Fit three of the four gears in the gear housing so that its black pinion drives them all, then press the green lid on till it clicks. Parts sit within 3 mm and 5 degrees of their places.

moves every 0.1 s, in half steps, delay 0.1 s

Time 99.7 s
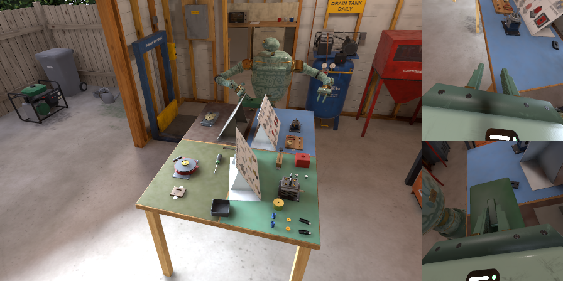C534 R577750794576560477471499404017e509723874 L736752768454558432417500556038e763728877

R397496521
R394494519502502501500
R394494515500506500500
R396494513500508500500
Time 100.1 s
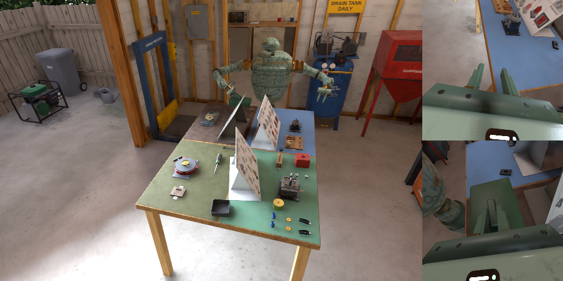C534 R555749798576560475469500405017e506710884 L736752768454558432417500556038e763728877

R394494507500510500500
R394494500500514500500
R395494491500520500500
R395494484502526501500
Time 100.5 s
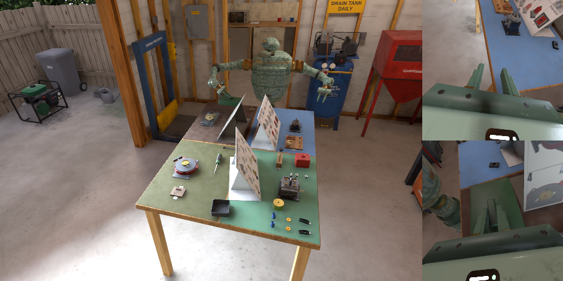C534 R535747799574560469461500408017e505703886 L736752768454558432417500556038e763728877

R400494476502530501500
R412494467500534500500
R427496462498538499500
R439498462500538500500
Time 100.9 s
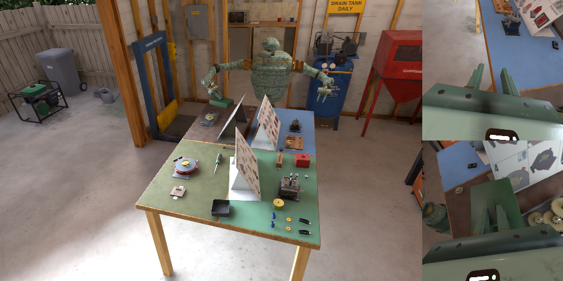C534 R515746793565560453441500419017e505704886 L736752768454558432417500556038e763728877

R449496461500538500500
R454496460500538500500
R463500461500536500500
R466502460499536502500
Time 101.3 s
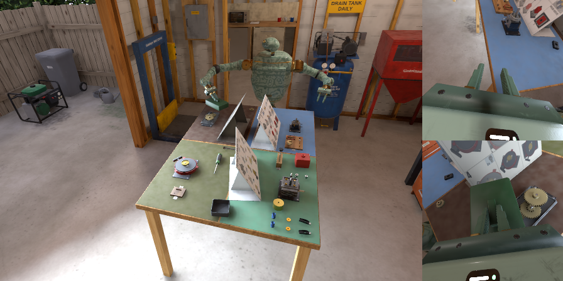C534 R503746783547561436419501441017e505706885 L736752768454558432417500556038e763728877

R470502460499538502500
R474500463498538499500
R475502464498536499500
R478504463500536500500
